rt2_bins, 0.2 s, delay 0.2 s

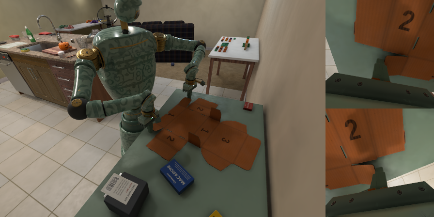R 435 -137 30, -1 -1 -100, 17 -98 1, 0. L 365 263 29, 0 0 -100, 17 -99 0, 0. Base. Camera 960 -458 638, -62 50 -60, 65 76 -5

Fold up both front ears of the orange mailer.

0 125 149 140 143 130 128 255 131 108 140 113 125 129 255 128 128 128
